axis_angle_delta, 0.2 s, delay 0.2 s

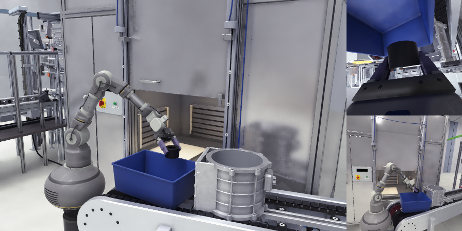R 195 -546 437, -26 -73 -63, 94 -33 0, 74. Camera -1010 -1351 931, 81 54 -21, 56 -83 2

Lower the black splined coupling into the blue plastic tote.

position: -7.2 -4.0 -7.4; rotation: -0.02 0.03 -1.00 10.4; gripper: 6.4
